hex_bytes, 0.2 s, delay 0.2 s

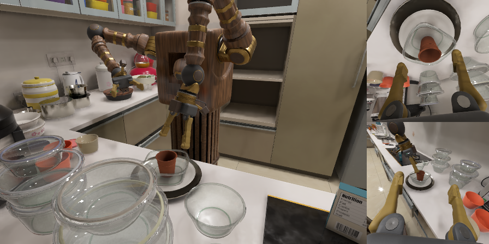R -233 178 804, 43 15 -89, -90 14 -41, 100. L -35 288 568, -30 92 -26, 65 0 -76, 100. Camera 421, -1 38 93, 100 2 0

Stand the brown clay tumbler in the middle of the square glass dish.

8008008008008008000008387ED7788048067FC000
